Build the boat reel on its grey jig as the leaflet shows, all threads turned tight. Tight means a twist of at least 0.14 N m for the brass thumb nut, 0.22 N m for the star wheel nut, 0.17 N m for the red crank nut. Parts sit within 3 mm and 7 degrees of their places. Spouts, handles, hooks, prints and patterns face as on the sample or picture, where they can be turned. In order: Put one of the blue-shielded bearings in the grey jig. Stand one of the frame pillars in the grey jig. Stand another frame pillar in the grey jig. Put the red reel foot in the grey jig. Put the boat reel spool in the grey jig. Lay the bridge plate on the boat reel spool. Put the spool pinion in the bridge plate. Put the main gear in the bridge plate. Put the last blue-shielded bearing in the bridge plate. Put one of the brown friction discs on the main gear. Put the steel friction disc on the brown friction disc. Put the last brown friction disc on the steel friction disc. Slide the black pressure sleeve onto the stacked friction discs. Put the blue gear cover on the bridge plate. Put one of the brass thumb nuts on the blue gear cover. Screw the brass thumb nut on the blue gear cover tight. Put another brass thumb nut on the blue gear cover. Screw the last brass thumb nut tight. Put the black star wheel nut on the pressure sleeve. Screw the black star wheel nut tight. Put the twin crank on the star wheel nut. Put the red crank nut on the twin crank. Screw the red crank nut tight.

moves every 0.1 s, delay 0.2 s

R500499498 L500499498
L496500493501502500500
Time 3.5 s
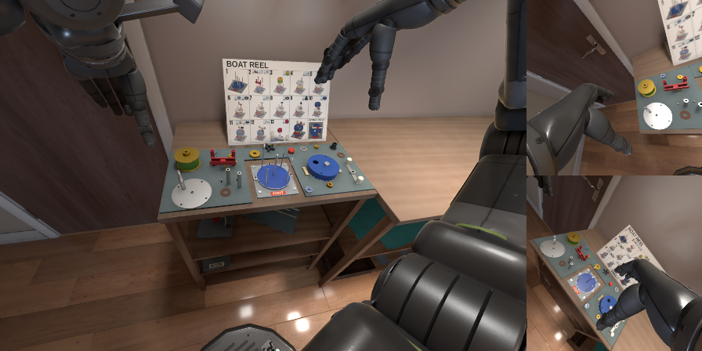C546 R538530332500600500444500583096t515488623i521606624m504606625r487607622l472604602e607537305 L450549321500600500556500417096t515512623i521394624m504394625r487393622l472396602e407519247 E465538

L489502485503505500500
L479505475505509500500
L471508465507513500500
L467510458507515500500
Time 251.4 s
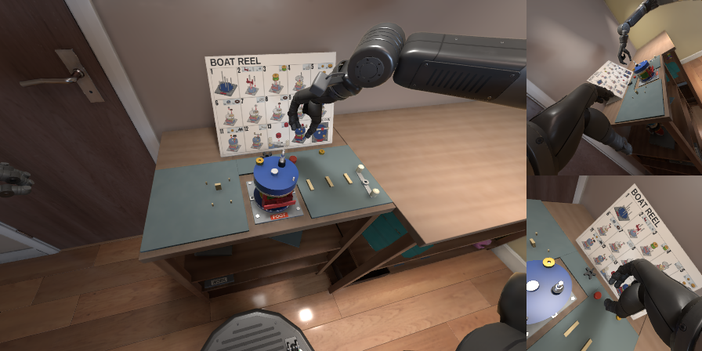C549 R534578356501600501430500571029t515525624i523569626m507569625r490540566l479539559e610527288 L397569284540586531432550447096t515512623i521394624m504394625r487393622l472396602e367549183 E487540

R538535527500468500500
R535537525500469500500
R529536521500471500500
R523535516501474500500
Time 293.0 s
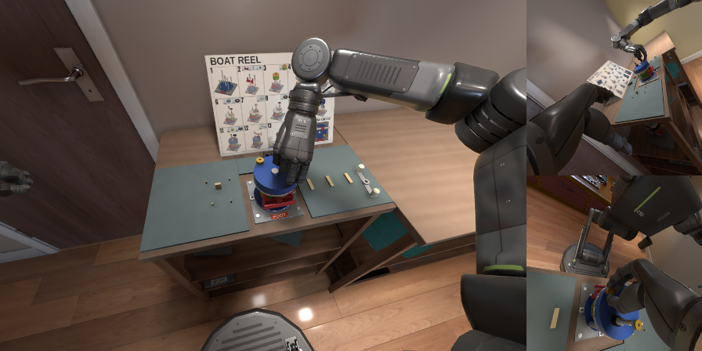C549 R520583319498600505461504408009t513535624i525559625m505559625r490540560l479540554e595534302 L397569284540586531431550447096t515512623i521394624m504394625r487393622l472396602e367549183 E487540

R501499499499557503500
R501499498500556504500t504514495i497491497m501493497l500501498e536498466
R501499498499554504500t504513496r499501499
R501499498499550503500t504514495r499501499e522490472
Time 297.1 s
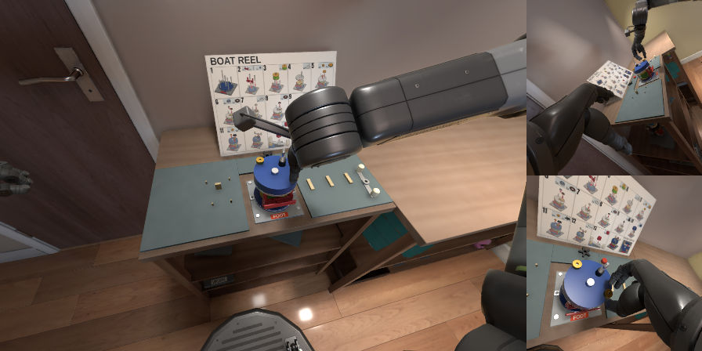C549 R520579319498600505533496594027t515526625i524568625m506568626r490540566l479539560e590515297 L397569284540586531431550447096t515512623i521394624m504394625r487393622l472396602e367549183 E487540

Ri499501501
Rt500494501i499508502m500495497
Rt500482502i497521503m499482483
Rt500470500i496529500m499475463
Rt500469497i493528496m500482460
Ri494517496m501497472
Rm501499487
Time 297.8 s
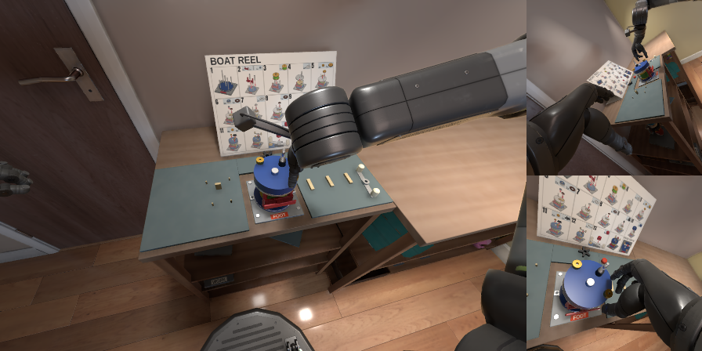C549 R520579319498600505533496594051t515503626i521594627m505545597r490540566l479539560e590515297 L397569284540586531431550447096t515512623i521394624m504394625r487393622l472396602e367549183 E487540

Rt501497499m500500494
Rm500500496
hold
hold
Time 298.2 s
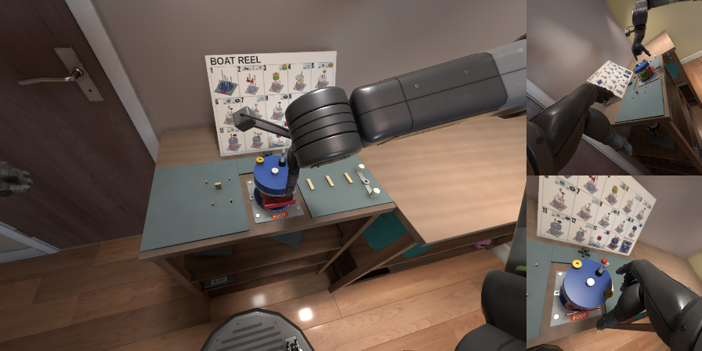C549 R520579319498600505533496594070t515488623i516604624m506543576r490540566l479539560e590515297 L397569284540586531431550447096t515512623i521394624m504394625r487393622l472396602e367549183 E487540

hold
R502499501497496499500t500509501i500496501
R504500502495493497500t500515501i500491501
R504505502496494498500t500515499i500488501
R502511500t500512492e500504502
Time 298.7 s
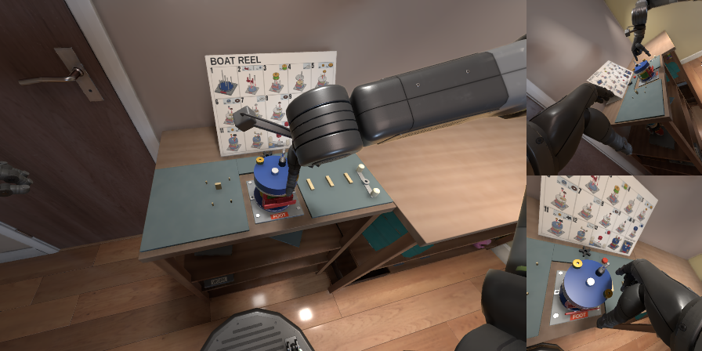C549 R520579319499600502529499596059t515497624i516597626m506544574r490540566l479539560e591516297 L397569284540586531432550447096t515512623i521394624m504394625r487393622l472396602e367549183 E487540

R501514499t500513484i499497498e497503503
R500513499500500500500t500510485i499494490
R501512500t501510490i500491485
R501510500t501511496i501490483
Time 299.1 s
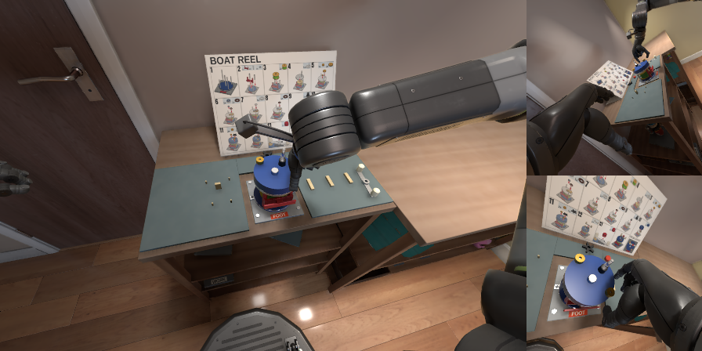C549 R521584319500600500527500596036t516514610i515587624m506544574r490540566l479539560e591517298 L397569283540586531431550447096t515512623i521394624m504394625r487393622l472396602e367549183 E487540

R502506500t501507499i502491490
Ri501490497
Rt500499500i501495500
Rt500499500i501495500
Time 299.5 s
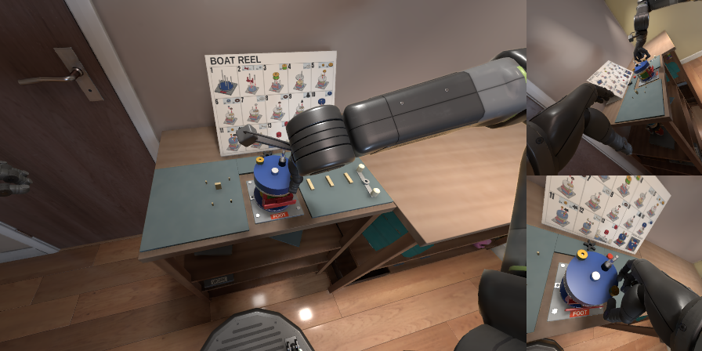C549 R521587319500600500527500596020t517524607i517573608m506544574r490540566l479539560e591519299 L397569283540586531431550447096t515512623i521394624m504394625r487393622l472396602e367549183 E487540

hold
Rt500503500i500498500
Rt500505499i500494498m500500499r500500499l500500499
Rt500504500i500495500m500499500r500501500l501500500
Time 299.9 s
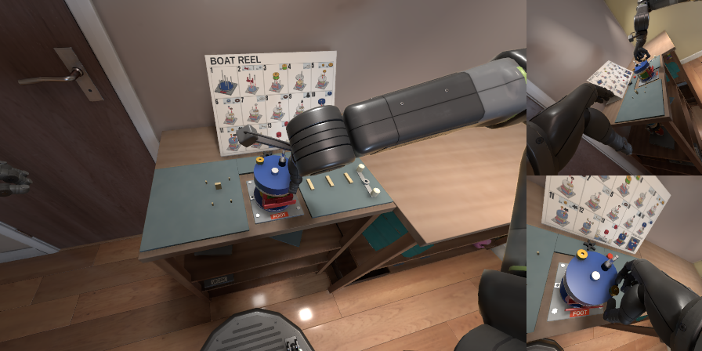C549 R521587319500600500527500596017t517524607i517568608m506544574r490540566l479539560e591519299 L397569283540586531432550447096t515512623i521394624m504394625r487393622l472396602e367549183 E487540

Rt501503500i501495500
Rt500502500i500496501m500500501
Rt500502500i500495500
Rt500503500i500495500r500499500
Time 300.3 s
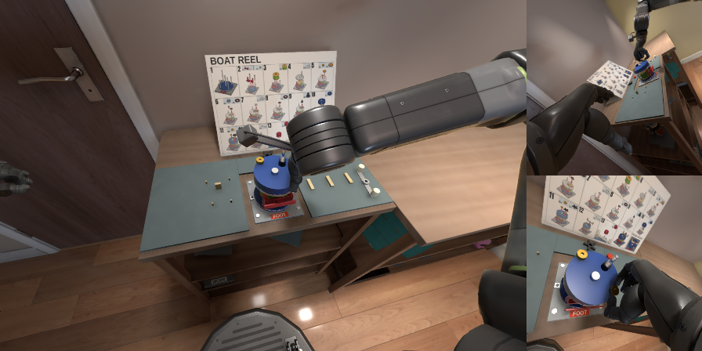C549 R521587319500600500527500596010t517528606i518563608m506543574r490541566l479539560e591519299 L397569283540586531431550447096t515512623i521394624m504394625r487393622l472396602e367549183 E487540

Rt500504500i500500499
Ri500501499
Rt501508496i502490495m500500498r500500498l500500499
Rt502516492i504481490m500500497r500500497l500500497
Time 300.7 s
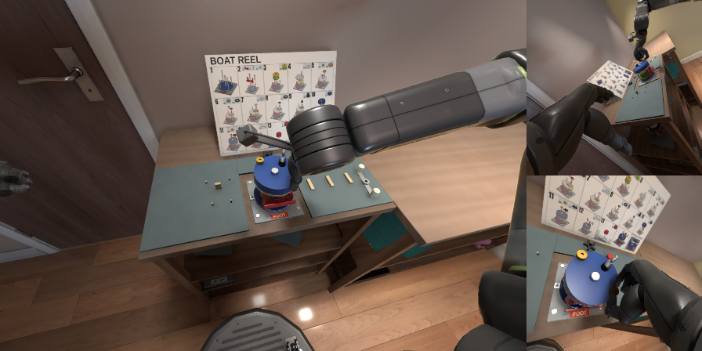C549 R521587319500600500527500596007t517531607i518563608m506543575r490540566l479539560e591519299 L397569283540586531431550447096t515512623i521394624m504394625r487393622l472396602e367549183 E487540

Rt502516491i504480489m500500497
Rm500500497r500500497l501500497
Rt503519489i505479486m500500497r500500497
Rt503521487i505477484m500500497r500500497l501501498
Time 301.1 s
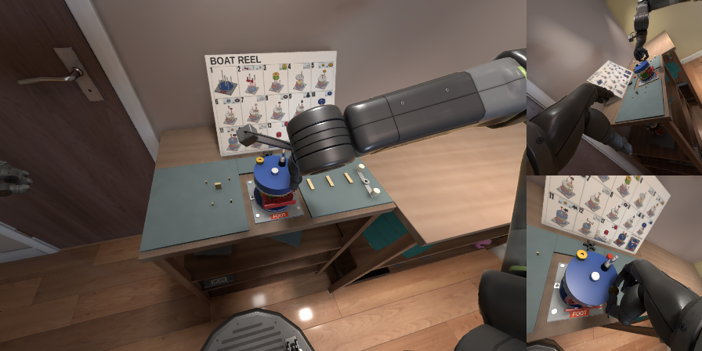C549 R521587319500600500527500596006t517532606i518561608m506544571r490540563l479539557e591519298 L397569283540586531431550447096t515512623i521394624m504394625r487393622l472396602e367549183 E487540

Rm500500497r500500497l500500498
Rm500500497r500500497l500500498
Rm500500497l500500498
R500500499500501500500
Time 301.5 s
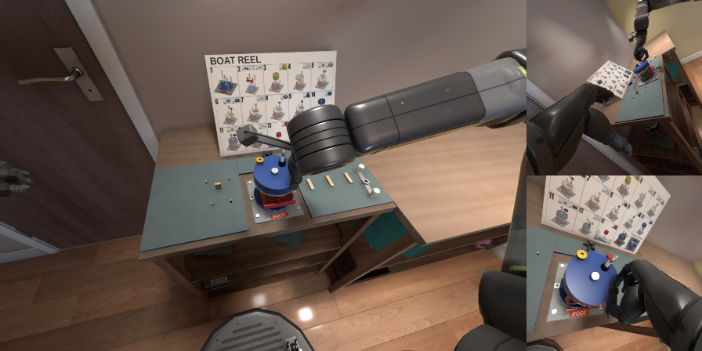C549 R521587319500600500527500596006t517532606i518561608m506544567r491540559l479539554e591519298 L397569283540586531431550447096t515512623i521394624m504394625r487393622l472396602e367549183 E487540

R500500499500505500500m500500497r499501498l500501499
R500500499500510500500
R500500499500517500500
R500500499500522500500m500501499r500502499l500501499
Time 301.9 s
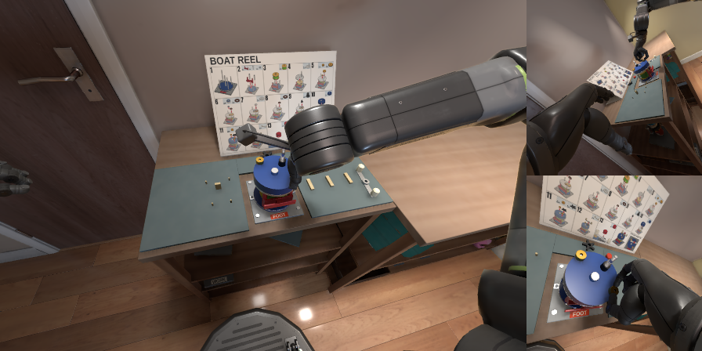C549 R521587319500600500532500595005t517532607i518562609m506544564r490540557l479540552e589518299 L397569283540586531431550447096t515512623i521394624m504394625r487393622l472396602e367549183 E487540

R501500499500525500500e475493507
R501500498500526500500
R501500498500526500500e474486502
R501500498499527500500e475486501
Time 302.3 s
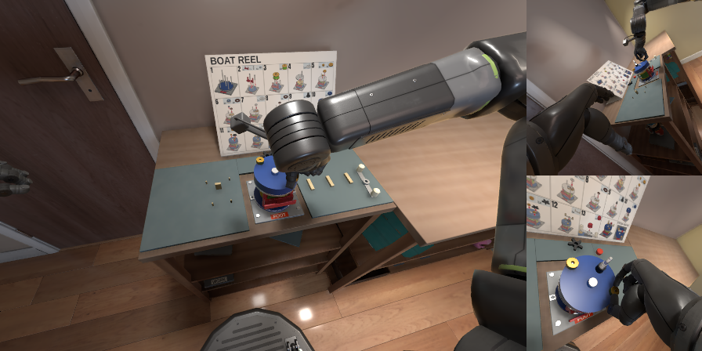C549 R520587319500600501562500578006t513532607i519562609m506545563r490542556l478541551e581516302 L397569283540586531432550447096t515512623i521394624m504394625r487393622l472396602e367549183 E487540

R501500498499526500500e476485499
R501500498500527500500e476486498
R500500498500526500500t509520487r500501499l500501500
R500500498500525500500e482494500
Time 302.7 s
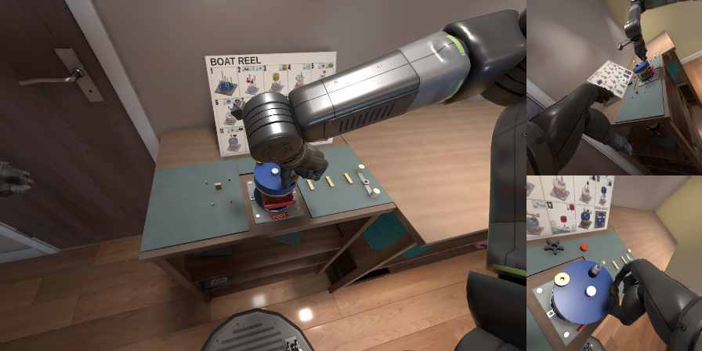C549 R520587319500600500585500553005t512533606i519561609m506545563r490542556l478541551e572511302 L397569284540587531431550447096t515512623i521394624m504394625r487393622l472396602e367549183 E487540

R500500498500521500500e484493499
R500500499500516500500e484488495
R500500499500510500500
hold
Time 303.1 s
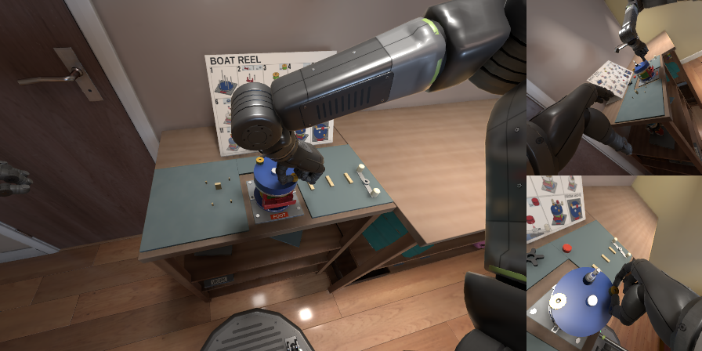C549 R520587319501600500596499530005t512533606i519561609m506545563r490543556l478542551e566507301 L397569284540586531431550447096t515512623i521394624m504394625r487393622l472396602e367549183 E487540

hold
R501499499500500500500t510520487i504478485
hold
hold
hold
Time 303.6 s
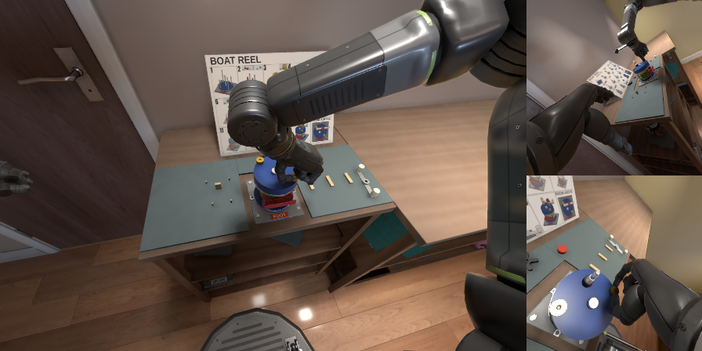C549 R521587319501600500596499528005t512533606i519561609m506545563r490543556l478542551e565506300 L397569283540586531431550447096t515512623i521394624m504394625r487393622l472396602e367549183 E487540

R501499499500500500500t511521486
hold
hold
hold
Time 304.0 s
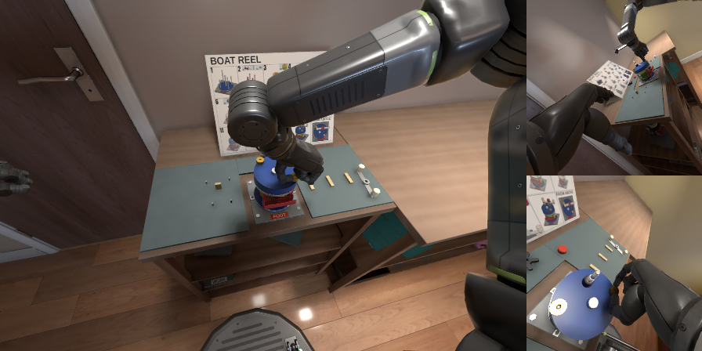C549 R521587319501600500596499529005t513533606i518561609m506545563r490543556l478542551e565506300 L397569283540586531431550447096t515512623i521394624m504394625r487393622l472396602e367549183 E487540

Rt510521487
Rt505510495i502489494
Rt500499500i500499500
Ri500501500
Rt500498500i500502500
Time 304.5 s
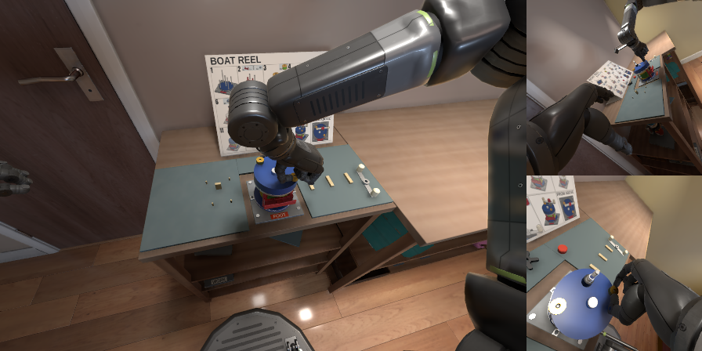C549 R521587319501600500596499529005t514533607i519561609m506545563r490543556l478542551e565506300 L397569283540586531431550447096t515512623i521394624m504394625r487393622l472396602e367549183 E487540

Rt500497500i500502499
Rt500496501i500503500
Rt501495500i499506499m500499505r500499502l500500502
Rt502497500m500499506r500498506l501498505
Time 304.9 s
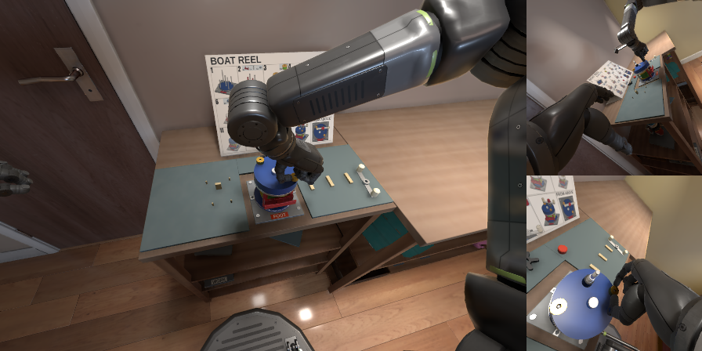C549 R521587319501600500596499528010t514529607i518564608m506545563r490543556l478542551e565506300 L397569283540586531432550447096t515512623i521394624m504394625r487393622l472396602e368549183 E487540

Rt503498499i499502499m500500506r500499505l501496505
Rm500500506r500499503l501498505
R501493499500501501500m500500505r500498503l500500503
R500483499m500500504r500498503l500500502
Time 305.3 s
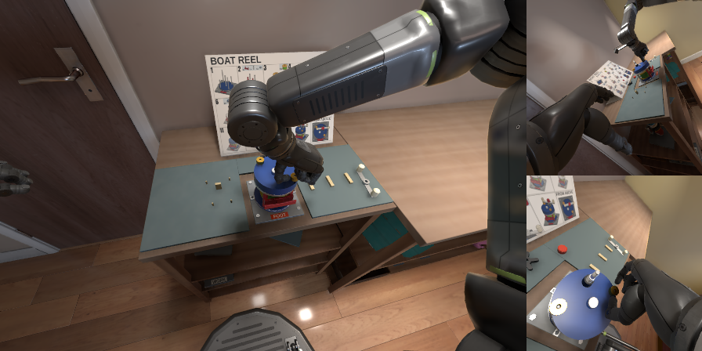C549 R521587319501600500596499528015t516526606i517568608m506544569r490541561l479539556e565506300 L397569283540586531431550447096t515512623i521394624m504394625r487393622l472396602e368549183 E487540

R500476499r500499503l500500502e502487490
R501477499e498481486
R501484499500493500500e500483486
R501491500500481500500r500501501e508490490
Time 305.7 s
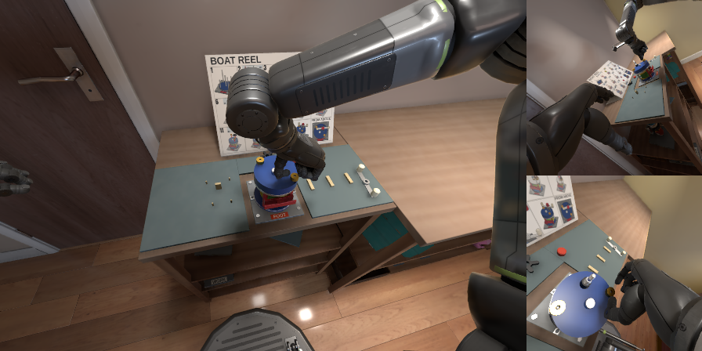C549 R520581318500600500596500528015t517526606i517568608m506544574r490539564l478539559e566502297 L397569283540586531431550447096t515512623i521394624m504394625r487393622l472396602e367549183 E487540

R502498500500465500500e520498493
R502499500500451501500
R501500499500443501500e545507491
R501499499500439501500
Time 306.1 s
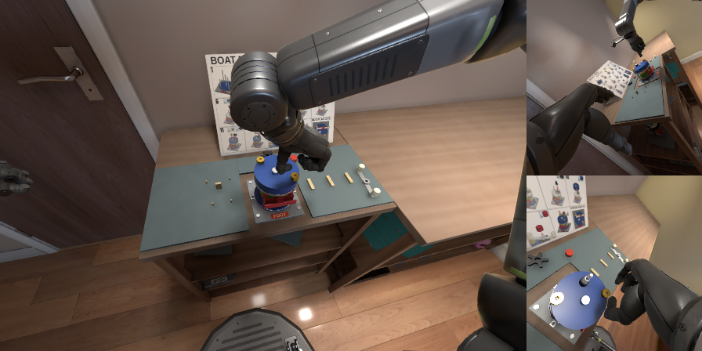C549 R521578318500600500583500555015t517526606i517568608m506544574r490540565l478539560e573500293 L398569283540586531432550447096t515512623i521394624m504394625r487393622l472396602e368549183 E487540

R501499499500439500500e559520486
R501499499500439500500
R501499500501441500500
R501500500501443501500e554539481
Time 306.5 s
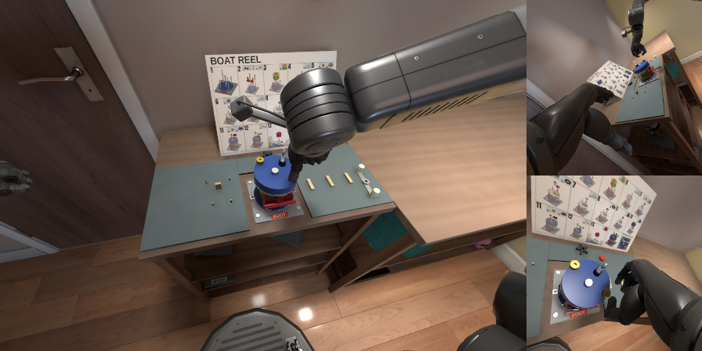C549 R520578318500600499508501600015t517526606i517568608m506544574r490540566l478539560e595507289 L397569283540586531432550447096t515512623i521394624m504394625r487393622l472396602e367549183 E487540

R501500500500446501500
R501499500500449500500
R501499500500452500500
R501500501500453501500
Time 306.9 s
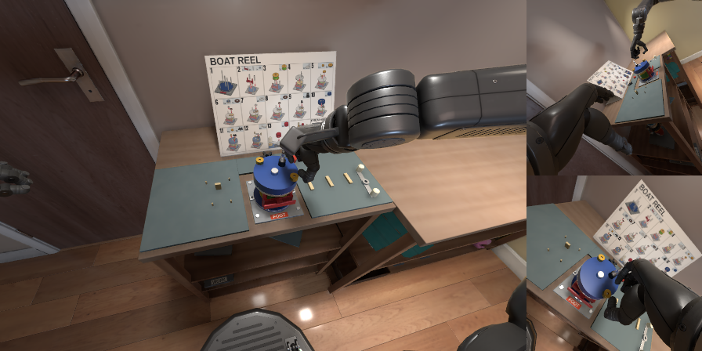C549 R520578318501600500439500580015t517526606i517568608m506544574r490540566l478539560e612522282 L397569284540586531431550447096t515512623i521394624m504394625r487393622l472396602e367549183 E487540

R501500501500454501500e506529506
R501500500500453500500e501533514
R502500500500449500500e492535523
R501499500500445500500
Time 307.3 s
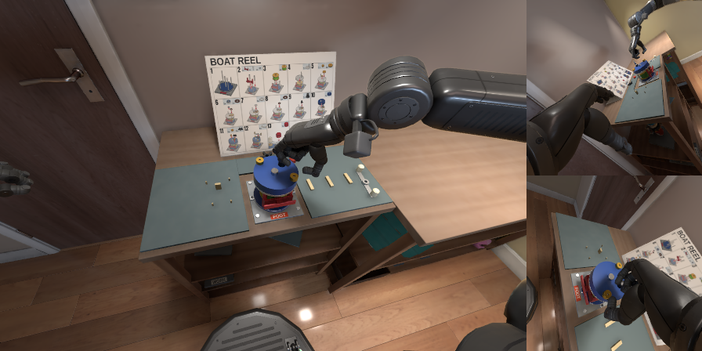C549 R520578319500600500407500538015t517526606i517568608m506544574r490540566l478539560e615532284 L397569284540586531432550447096t515512623i521394624m504394625r487393622l472396602e367549183 E487540

R501500500500441500500
R500498500500439500500
R500500499500438501500
R500499499500440501500e457501531
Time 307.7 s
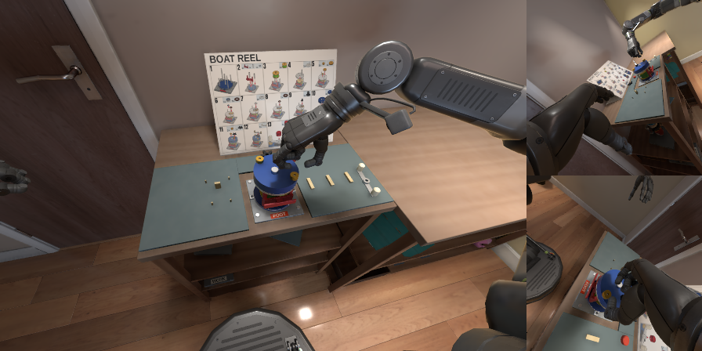C549 R520577318501600500406501466015t517526606i517568608m506544574r490540566l478539560e607539294 L397568283540587531431550447096t515512623i521394624m504394625r487393622l472396602e367549183 E487540

R501500499500449500500
R500497500500460500500e466491518
R499491501500471499500
R495482503501478500500
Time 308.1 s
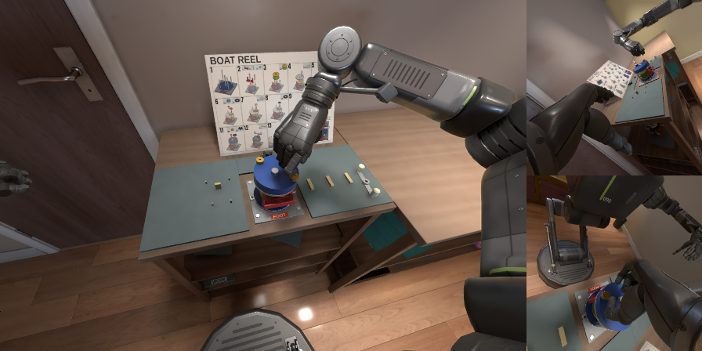C549 R520578318500600500453500412015t517526606i517568608m506544574r490540566l478539560e592540305 L397569284540586531431550447096t515512623i521394624m504394625r487393622l472396602e367549183 E487540

R488481507501480500500
R481488512501480500500
R477497515500480499500e456495513
R475505515500479500500e454498512
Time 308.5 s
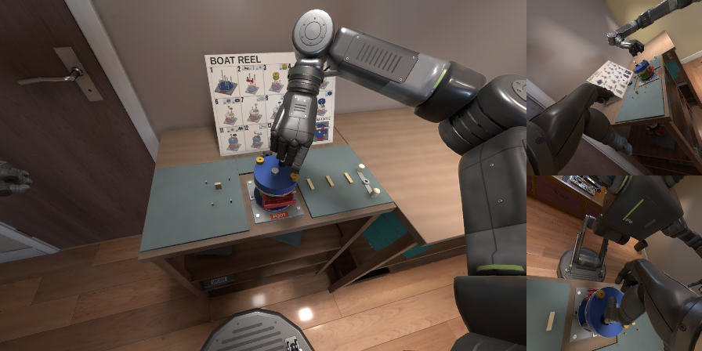C549 R517572320499600500482500402015t517526606i517568608m506544574r490540566l478539560e580536309 L397569283540587531431550447096t515512623i521394624m504394625r487393622l472396602e367549183 E487540

R476510515500479500500e456496508
R478513514501479500500e457488504
R480515513501479500500e459484500
R481518511501479500500e459484498
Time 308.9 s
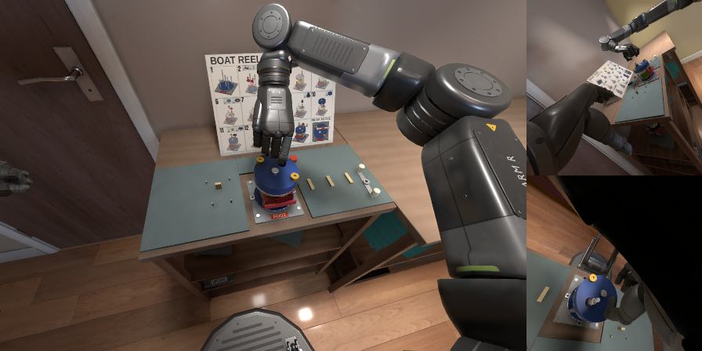C549 R507574326500600499510499401015t517526606i517568608m506544574r490540566l478539560e564534313 L397569283540587531431550447096t515512623i521394624m504394625r487393622l472396602e368549183 E487540

R485520509500481500500e466494498
R490521506500484500500e475500499
R496518503500490501500e487505501
R499514501
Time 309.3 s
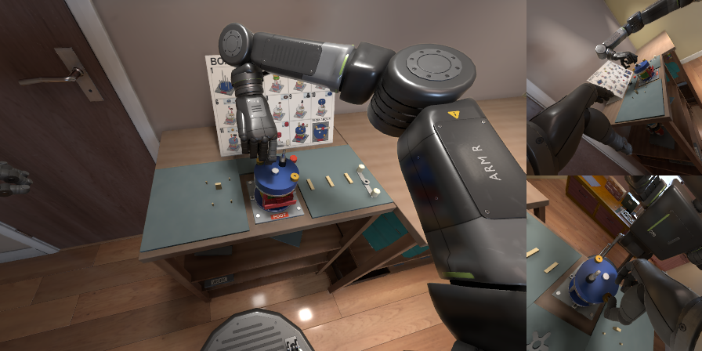C549 R500582331501600499536499407015t517526606i517568608m506544574r490540566l478539560e550531313 L398569283540586531432550447096t515512623i521394624m504394625r487393622l472396602e368549183 E487540

R501507500
R501503498501500500500
hold
hold
